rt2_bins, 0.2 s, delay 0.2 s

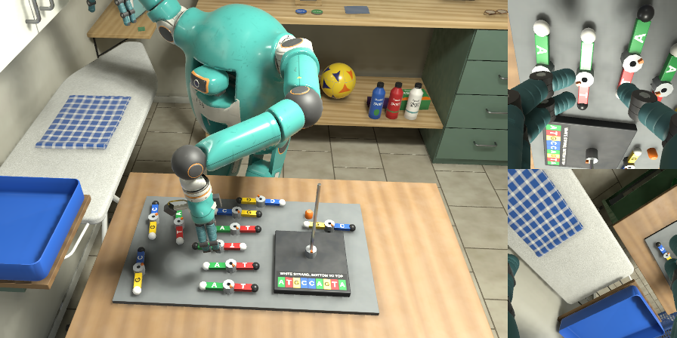R 313 -201 459, 0 0 -100, 0 100 0, 126, tips 0 -75 146, 12 74 147, -12 74 147. L 572 329 117, -9 12 -99, -80 -60 0, 36, tips 0 31 146, 12 -23 147, -12 -23 147. Base. Camera 1139 821 949, -64 -43 -64, -56 83 0

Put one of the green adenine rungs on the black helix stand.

0 128 128 128 128 128 128 0 128 128 128 128 128 128 128 128 128 129 130 119 128 128 128 207 128 125 128 128 128 128 128 128 128 128 128 128
